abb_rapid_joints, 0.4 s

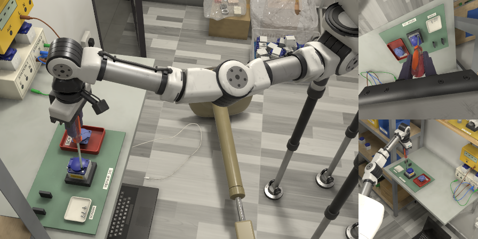R joints -17 96 60 34 -68 -106 20, 949 18 264, 10 -1 -99, 56 83 5, 22. Torso joints 678. Base. Camera 883 662 1066, -18 -59 -79, -96 29 0
MoveAbsJ [-17.2,96.3,60.3,34.4,-67.6,-105.7,19.6], vmax, fine, tool0;
g_MoveTo 22.3;
Set_torso [678.3];
Set_base [0.0,0.0,0.0];

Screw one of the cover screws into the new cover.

MoveAbsJ [-16.7,95.5,57.4,34.2,-64.5,-106.4,-31.3], vmax, fine, tool0;
g_MoveTo 0.3;
